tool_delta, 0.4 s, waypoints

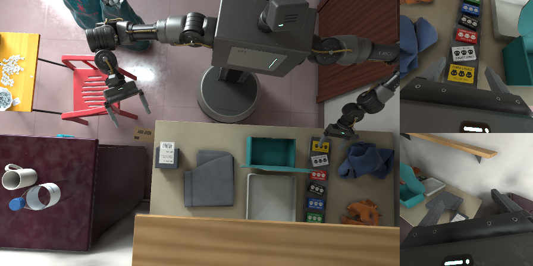R -244 787 114, 39 23 -89, -81 -38 -45, 110. L 677 1133 16, -12 68 -72, -99 1 17, 92. Base. Camera 1235, 0 100 7, 100 0 0

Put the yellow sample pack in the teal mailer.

R500500500 L441498556503500497500
